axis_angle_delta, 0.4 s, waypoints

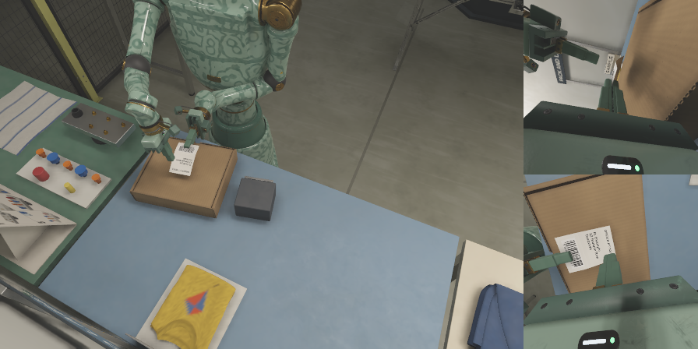R 549 38 161, 7 21 -98, 99 14 10, 0. L 460 45 119, 99 14 -4, -4 0 -100, 0. Base. Camera 1064 586 1060, -51 -23 -83, -37 93 -3

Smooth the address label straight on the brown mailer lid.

right position: 0.0 0.5 -0.8; rotation: -0.94 -0.33 0.00 1.1
left position: 0.0 0.0 -0.6; rotation: -0.28 0.67 -0.69 0.4; gripper: 0.1
base: 0.0 0.0 0.0
